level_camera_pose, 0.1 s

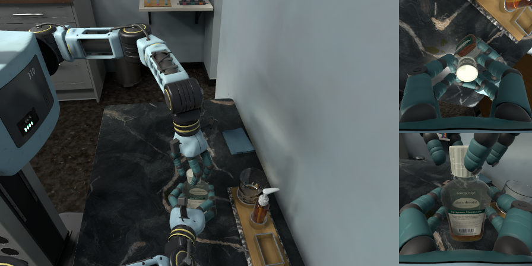R 7 601 443, 19 18 96, 97 -15 -17, 65, tips 19 -39 131, 19 42 131, -19 42 131, -19 -39 131. L 0 532 457, 12 99 -12, 64 -17 -75, 34, tips 18 25 131, 19 -25 131, -19 -25 131, -19 24 131. Base. Camera 717, 2 65 76, 100 -3 0
R502650361519518596597485483065t500500500i500500500m500500500r500500500 L500633364512599488564483425034t500500500i500500500m500500500r500500500 B500500500

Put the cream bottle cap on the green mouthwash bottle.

R502650361519518596597485483050t500524496i500461490m500461490r500536490 L500633364513598489580482442031t500498500i500501500m500500499
